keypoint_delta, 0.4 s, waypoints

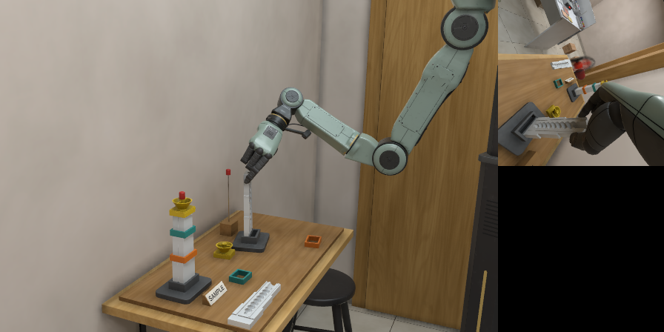R 9 474 1608, -49 87 8, -19 -2 -98, 19, tips 20 30 149, 20 82 150, 8 54 76, -14 52 68. Camera 702, 0 27 96, 100 -1 0

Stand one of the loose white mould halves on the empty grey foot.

R507510499494497486500498515t503525493i504476493m500500500r500500500
